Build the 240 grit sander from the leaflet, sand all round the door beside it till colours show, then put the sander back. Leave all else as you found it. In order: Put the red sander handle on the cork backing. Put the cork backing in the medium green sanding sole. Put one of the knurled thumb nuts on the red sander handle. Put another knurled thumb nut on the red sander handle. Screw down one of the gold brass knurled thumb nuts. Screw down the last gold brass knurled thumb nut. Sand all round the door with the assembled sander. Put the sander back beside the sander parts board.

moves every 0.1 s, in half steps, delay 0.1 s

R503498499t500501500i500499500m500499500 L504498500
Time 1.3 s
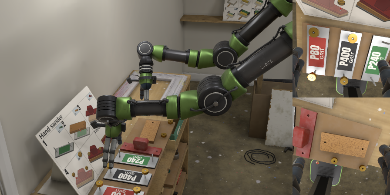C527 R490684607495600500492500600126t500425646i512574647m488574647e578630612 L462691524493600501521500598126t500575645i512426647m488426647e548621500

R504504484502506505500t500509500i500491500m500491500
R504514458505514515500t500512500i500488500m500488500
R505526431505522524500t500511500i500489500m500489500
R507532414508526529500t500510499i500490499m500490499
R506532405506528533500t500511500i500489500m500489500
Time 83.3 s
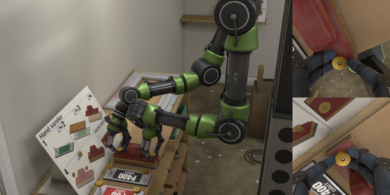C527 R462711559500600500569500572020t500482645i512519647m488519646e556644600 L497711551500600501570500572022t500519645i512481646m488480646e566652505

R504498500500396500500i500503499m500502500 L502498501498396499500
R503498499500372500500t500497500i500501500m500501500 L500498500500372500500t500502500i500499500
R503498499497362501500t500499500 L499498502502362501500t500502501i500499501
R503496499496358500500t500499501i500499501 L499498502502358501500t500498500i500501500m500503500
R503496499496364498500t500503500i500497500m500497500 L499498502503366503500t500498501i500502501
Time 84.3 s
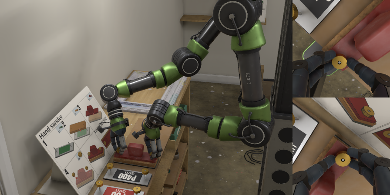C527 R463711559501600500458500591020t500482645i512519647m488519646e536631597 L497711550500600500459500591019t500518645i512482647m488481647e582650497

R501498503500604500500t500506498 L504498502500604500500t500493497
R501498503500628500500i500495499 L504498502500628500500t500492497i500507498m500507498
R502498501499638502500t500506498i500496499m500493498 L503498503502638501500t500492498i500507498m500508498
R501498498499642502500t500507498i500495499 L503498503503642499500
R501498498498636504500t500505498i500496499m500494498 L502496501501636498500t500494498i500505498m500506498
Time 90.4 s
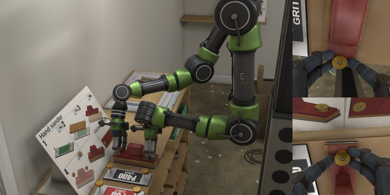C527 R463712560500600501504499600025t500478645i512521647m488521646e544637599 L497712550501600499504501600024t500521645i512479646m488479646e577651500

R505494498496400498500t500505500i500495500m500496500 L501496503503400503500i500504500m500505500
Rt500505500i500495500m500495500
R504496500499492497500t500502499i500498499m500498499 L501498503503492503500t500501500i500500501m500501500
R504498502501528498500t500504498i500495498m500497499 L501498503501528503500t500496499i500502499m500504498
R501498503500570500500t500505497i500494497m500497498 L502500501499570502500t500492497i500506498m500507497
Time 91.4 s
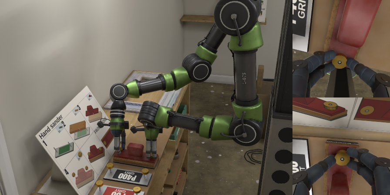C527 R463711560501600501520499598017t500483645i512518647m488516646e548640600 L497712550499600499520501598017t500517644i512483646m488483646e575651502

R501496498497598503500t500502499i500498499m500499499 L504496502502600496500t500498499i500502499m500502499
Rt500499500i500501500m500501500 Lt500501500i500499500m500499500
R501498498499508502500t500497500i500502500m500502500 L502498501501510498500t500502500i500498500m500498500
R503498499501472503500t500496500i500503500m500503500 L502498501500472500500t500503500i500497500m500497500
R504498500502432501500i500503500m500503500 L502498501500430500500i500497500
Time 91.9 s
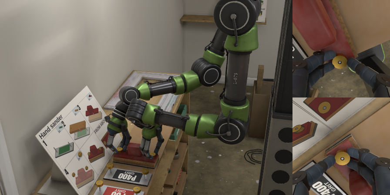C527 R462711559500600499572500569020t500481645i512519647m488517646e556644600 L497711550500600501573499569021t500519645i512481646m488481646e565652506

R504498500500396500500m500503500 L502500501500396500500
R504498500500374500500m500503500 L500500500500372500500t500502500m500498500
R503498499498362499500t500499501i500499500m500500501 L499498502500362500500t500502501i500501500m500500501
R503496499496358498500t500502500i500496499m500497500 L499498502500358500500t500498500i500503500m500503500
R503496499496364498500t500502501i500496500m500497500 L501496503501366503500t500498501m500503500
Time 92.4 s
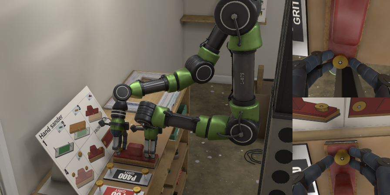C527 R463712560500600501514499599026t500478645i512522647m488521646e547640600 L497712550500600499514501599026t500522645i512479647m488479646e575651502

R505494498496400498500t500504500i500495500m500495500 L501496503503400503500t500496500i500505500m500505500
Rt500504500i500501500 Lt500496500m500504500
R504496500498492499500t500502499i500498499m500498499 L501498503503492503500t500498499i500502499m500502499
R502498501501528498500t500505498i500496498m500496498 L502498501501528503500t500496498i500504498m500504498
R501498503500570500500t500506497i500493498m500494497 L504500502499570502500t500493497i500506497m500507497
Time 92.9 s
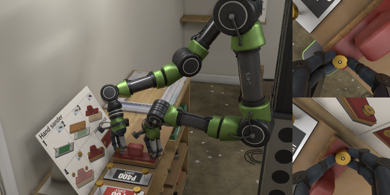C527 R463711559500600500454500589019t500482645i512520647m488517647e535631597 L497711550500600500455500589019t500518645i512483647m488482647e582650497

R501498503500604500500 L504498502499604502500t500494498i500504499m500505498
R501498503500628500500t500507498i500493498m500494498 L503498503500628500500
R502498501499638502500i500493498m500494498 L504498502500638500500i500504499
R500498500499640502500t500508497 L504498502501642498500t500494498i500505498m500506498
R501496498498634504500i500493498m500494498 L504496502501636498500t500493498i500506498m500507498
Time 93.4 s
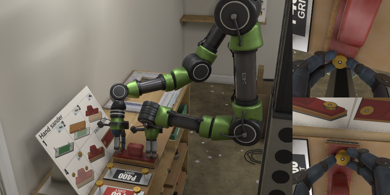C527 R463712560501600501529499596016t500483644i512517646m488515646e551641600 L497712550499600499529501596016t500517644i512483646m488483646e572652503

R501496498497598503500t500508497 L504496502502600496500t500492497i500506498
R502496496
hold
R503496499501508503500
hold
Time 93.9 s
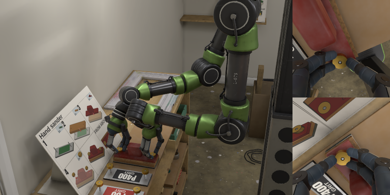C527 R462711559500600499573500568015t500484644i512518646m488515646e557644600 L498711550500600501574499568016t500517644i512484646m488484646e565652506

hold
hold
hold
Rt500504499i500496499m500497499 L502498501500502500500t500496499i500503499m500504499
Rt500501500i500499500m500499500 Lt500499500i500501500m500501500
R504498502500486500500t500499500i500502500m500502500 L502498501499486502500t500502500i500498500m500498500
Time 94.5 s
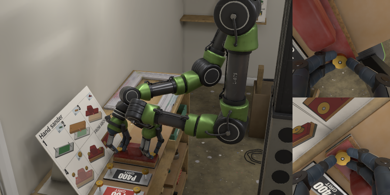C527 R462711559500600500574500567016t500483644i512518646m488515646e557644600 L498711550501600500574499567016t500517644i512484646m488483646e564652506

R504498502500466500500t500497500i500503500m500503500 L502498501499466502500t500503500i500497500m500497500
R503498503500434500500i500503500m500503500 L502498501500436500500t500503500i500497500m500497500
R504498502500406500500 L499498502500410500500
R502498501498388499500t500499500 L499498502500392500500i500498500m500498500
R503498499498380499500t500502499i500498500m500499500 L499498502502384501500i500499500m500499500
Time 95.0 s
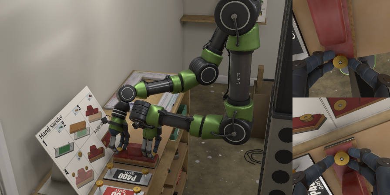C527 R463711560500600501544499590023t500480645i512521647m488518646e554643600 L497711550500600500546500589023t500521645i512481646m488480646e569652504

R503496499498378499500m500499500 L502498501502382501500
R503496499498382499500t500502501i500496500m500497501 L502498501501388503500t500498501i500503501m500504500
R503496499498414499500i500495500 L502498501501418503500t500497501
Rt500498501i500499500m500501500 Li500504500m500505500
R502498501498494499500t500502499i500497499m500498499 L501498503501496503500t500498499i500501499m500501499
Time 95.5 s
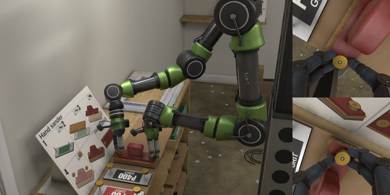C527 R463711559500600500469500595020t500481645i512518647m488517647e538634598 L497711551500600500473500596020t500519646i512482647m488482647e580650499

R502498501498528499500t500506497i500495498m500496498 L504500502501528503500t500495497i500504498m500504498
R502498501500564500500t500503499i500497499m500498499 L504500502500562500500t500491496i500507497m500507497
R501498503500594500500t500503499i500496499m500497499 L504498502500590500500t500491497m500508498
R499498502500612500500t500504499i500495498 L504498502500608500500
R499498502499620502500t500505498m500496499 L506498502500616500500
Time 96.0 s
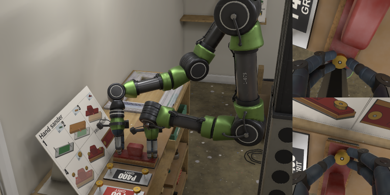C527 R463711560501600500511499599018t500481645i512517646m488516646e546639600 L497711551499600500514500599016t500517644i512484646m488484646e575651502

R500498500499622502500t500506498i500495498 L504498500501618498500i500507498
R500496500498616504500t500504499i500496499m500497499 L504498500501614498500t500494498i500505499m500505498
R501496498498586504500t500501500i500499500m500499500 L504498500501584498500t500498500i500502500m500502500
R501496498t500499500i500501500m500501500 Lt500501500i500499500m500499500
R501496498499506502500t500497500i500502500m500503500 L502498501501504498500t500502500i500498500m500498500
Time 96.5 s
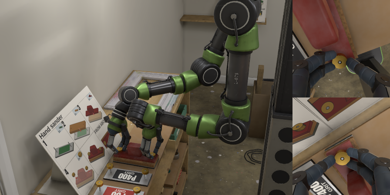C527 R462711560500600500572500569019t500481645i512518647m488516646e556644600 L497711550500600501573500569018t500517645i512483646m488483646e565652506

R503498499500472500500t500496500i500503500m500503500 L501498503500470500500t500504500i500497500m500497500
R504498500500436500500t500497500 L501498503500436500500m500497500
R504498500500408500500t500499500 L501498503500410500500t500502500
R504498500500388500500i500501500m500502500 L500498500500392500500m500498500
R503498497498380499500t500498501i500499500 L500498500500384500500t500501500m500501500
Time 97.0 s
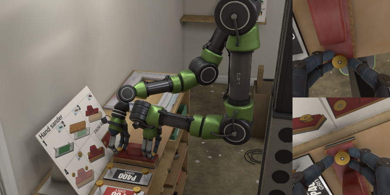C527 R463711560500600501545499589025t500478645i512521647m488519646e553643600 L497711551500600500546500589024t500521645i512480646m488480646e569652504

R503498499498376499500t500502500i500497499m500498500 L500498500500382500500t500501501m500500501
R503496499496382498500t500502501i500497500 L501498503501388503500t500498501i500504500m500504500
R503496499496414498500t500504500i500495500m500496500 L501498503503418503500t500497501m500505500
Rt500504500i500501500m500501500 Lt500495500i500504500
R503496499498494499500t500501500i500499500m500501500 L502498501501496503500t500498499i500500499m500501499
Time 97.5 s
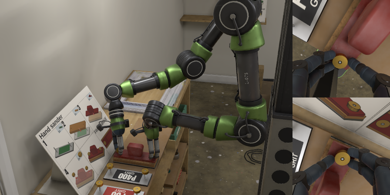C527 R463711559500600500471500596021t500480645i512519647m488517646e540634598 L497711551500600500475500597020t500519646i512482646m488482647e580650499

R504498502500528500500t500503499i500497499m500498500 L504498502499528502500t500496498i500502499m500504498
R501498503500564500500t500504498i500495498m500496499 L504498502500562500500t500493496i500505498m500507497
R501500503500594500500t500503499i500496499 L504498502500590500500t500492497i500506498
R499498502500612500500t500503499i500496499 L504498502500608500500t500492497i500507498m500507498
R500498500499620502500t500504499m500497499 L504498502500616500500i500508498
